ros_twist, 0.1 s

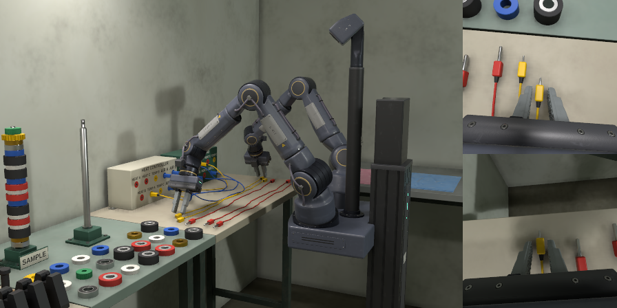R 480 -349 28, 0 -51 -86, -100 0 1, 24. L 486 361 28, 0 50 -87, 100 -1 -1, 24. Base. Camera -506 1948 526, 44 -88 -16, -90 -45 0

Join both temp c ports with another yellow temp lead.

right_twist: {linear: {x: -0.006, y: 0.001, z: -0.031}, angular: {x: 0.00, y: 0.00, z: 0.00}}
right_gripper: {position: 0.024}
left_twist: {linear: {x: -0.004, y: -0.003, z: -0.029}, angular: {x: 0.00, y: 0.00, z: 0.00}}
left_gripper: {position: 0.024}
cmd_vel: {linear: {x: 0.000, y: 0.000}, angular: {z: 0.00}}
